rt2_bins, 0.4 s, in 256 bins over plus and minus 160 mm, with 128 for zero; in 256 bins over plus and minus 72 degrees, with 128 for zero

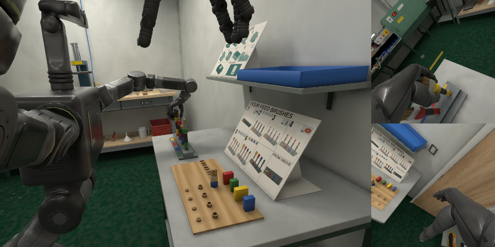R 325 -423 498, 0 0 -100, 100 -1 0, 96, tips 15 -12 123, 21 106 124, 4 106 125, -13 107 122, -28 104 102. L 443 500 148, 0 0 -100, 91 -42 0, 25, tips 15 -26 124, 24 -65 125, 6 -67 125, -10 -40 66, -21 -39 59. Base. Camera 255 -701 462, 19 94 -28, 97 -22 -7

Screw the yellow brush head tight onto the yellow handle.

0 128 128 128 128 128 128 0 128 128 128 128 128 128 128 128 128 128 128 128 128 128 128 128 128 128 128 128 128 234 129 119 125 128 132 127 128 131 127 128 127 126 128 128 126 128 128 128
